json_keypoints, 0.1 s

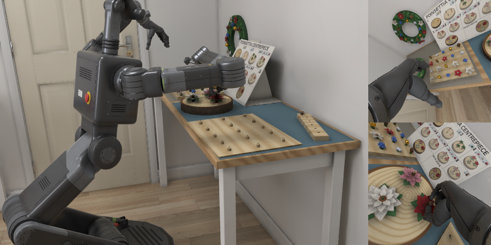R 538 -39 73, 6 3 -100, 95 31 7, 9, tips 17 30 106, 18 64 108, 6 44 71, -10 40 64, -21 39 59. L 477 395 264, 0 0 -100, -100 0 0, 96, tips 15 12 123, 21 -106 124, 4 -106 125, -13 -107 122, -28 -104 102. Base. Camera -470 -1451 501, 48 82 -30, 85 -52 -5
{"right": {"points": [530.4, -42.2, 193.0, 523.9, -43.1, 72.3, 551.7, -34.1, 74.2], "thumb": [17.0, 29.7, 106.2], "index": [17.8, 64.0, 107.9], "middle": [6.1, 43.9, 70.6], "ring": [-9.6, 40.3, 64.3], "little": [-21.0, 38.9, 58.5]}, "left": {"points": [477.4, 395.4, 384.3, 419.1, 395.1, 264.4, 535.1, 395.2, 264.2], "thumb": [15.1, 12.0, 123.1], "index": [21.1, -105.7, 124.2], "middle": [4.0, -106.2, 125.3], "ring": [-12.5, -106.9, 121.5], "little": [-28.1, -104.4, 102.2]}, "base": [0.0, 0.0, 0.000]}

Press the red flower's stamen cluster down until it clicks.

{"right": {"points": [533.5, -41.2, 199.7, 523.6, -44.1, 79.2, 551.3, -35.1, 80.3], "thumb": [17.0, 29.8, 106.1], "index": [17.4, 64.5, 107.9], "middle": [6.1, 44.0, 71.9], "ring": [-9.6, 40.3, 66.0], "little": [-20.9, 39.3, 59.3]}, "left": {"points": [477.2, 395.2, 384.4, 419.1, 394.9, 264.4, 535.1, 395.0, 264.3]}, "base": [-0.1, 0.1, 0.000]}
